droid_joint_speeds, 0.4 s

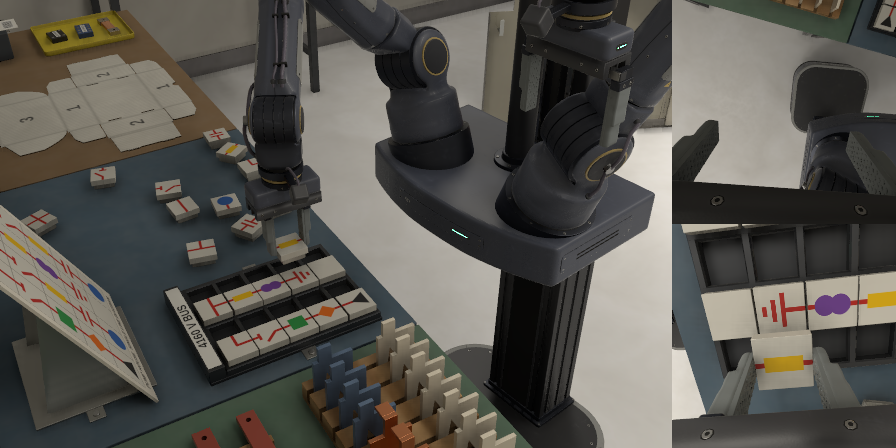R joints -7 44 20 98 -39 56 -29, 456 -56 78, -1 0 -100, 98 -18 -1, 47. L joints -16 -14 -8 91 -23 105 3, 282 322 395, 0 0 -100, 0 -100 0, 110. Torso joints 586. Base. Camera 1010 849 850, -48 -66 -57, -80 60 -4

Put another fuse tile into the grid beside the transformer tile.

[-0.25, 0.48, -0.01, -0.73, 0.01, 0.26, -0.05, 0.66, 0.00, 0.00, 0.00, 0.00, 0.00, 0.00, 0.00, 0.00, 0.000, 0.000, 0.000, 0.000]
